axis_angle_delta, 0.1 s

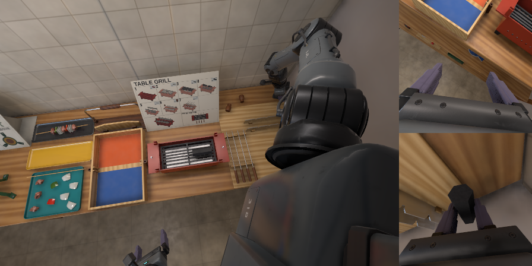R -63 -752 69, -46 -12 -88, 17 -98 5, 37. L 295 148 181, 40 -37 -84, -61 -79 6, 94. Base. Head -69 69. Camera 180 -52 933, 13 -34 -93, -93 -36 0

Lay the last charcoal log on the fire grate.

right position: 1.5 1.8 2.6; rotation: -0.20 -0.45 -0.87 8.6; gripper: 2.7
left position: 0.0 0.0 0.0; rotation: 0.96 -0.27 -0.04 0.1
base: 0.0 0.0 0.0
